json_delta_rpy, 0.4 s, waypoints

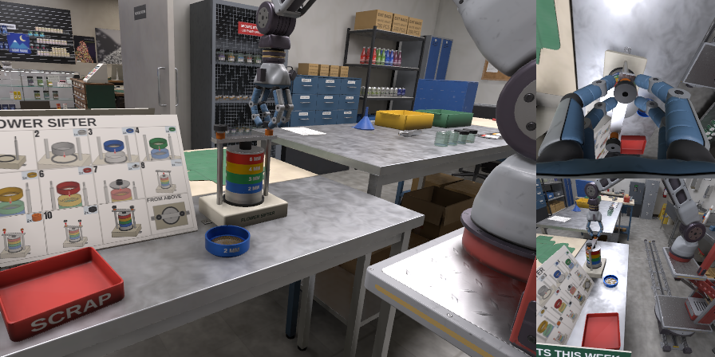R 869 -10 256, 0 0 -100, -98 -22 0, 26, tips 18 -21 147, 18 21 147, -18 21 147, -18 -21 147. Base. Camera 115 541 382, 77 -57 -29, -58 -81 6

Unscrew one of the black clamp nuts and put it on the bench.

{"arm": {"position": {"x": 0.0, "y": 0.1, "z": 0.2}, "rotation": {"roll": 0.0, "pitch": 0.0, "yaw": -1.0}, "grip": 0.12, "thumb": {"thumb_x": 0.0, "thumb_y": 6.0, "thumb_z": 0.0}, "index": {"index_x": 0.0, "index_y": -5.1, "index_z": 0.0}, "middle": {"middle_x": 0.0, "middle_y": -5.1, "middle_z": 0.0}, "ring": {"ring_x": 0.0, "ring_y": 6.0, "ring_z": 0.0}}, "base": {"forward": 0.0, "left": -0.2, "turn_left": 0.0}}
